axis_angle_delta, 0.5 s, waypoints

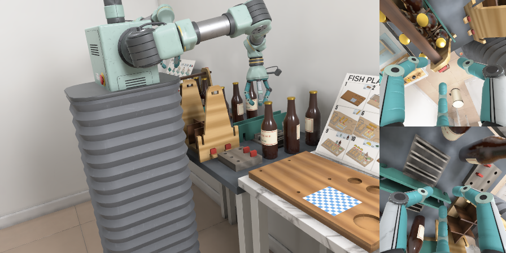R 543 -96 189, -8 -15 -99, -100 1 8, 42, tips 0 -29 147, 25 14 147, -25 15 147. L 347 320 348, 0 -3 -100, 0 -100 3, 63, tips 0 39 147, 34 -20 147, -34 -20 147. Base. Camera -257 -1132 538, 39 86 -31, 89 -44 -11

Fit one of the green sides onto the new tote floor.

right position: 2.5 1.9 -2.8; rotation: 0.03 -0.16 -0.99 35.8; gripper: 4.2; thumb: 0.0 0.0 0.0; index: 0.0 0.0 0.0; middle: 0.0 0.0 0.0
left position: 0.0 0.0 0.0; gripper: 6.2; thumb: 0.0 0.1 0.0; index: 0.0 -0.1 0.0; middle: -0.1 0.0 0.0
base: 0.0 0.0 0.0
